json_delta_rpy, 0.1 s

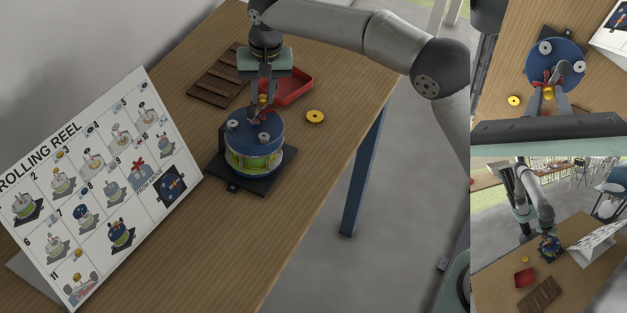R 629 -97 182, 0 0 -100, 85 53 0, 23. Camera 195 784 1056, 34 -59 -74, -87 -50 1

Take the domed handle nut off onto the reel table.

{"arm": {"rotation": {"roll": 0.0, "pitch": 0.0, "yaw": 12.8}, "grip": 0.00}}
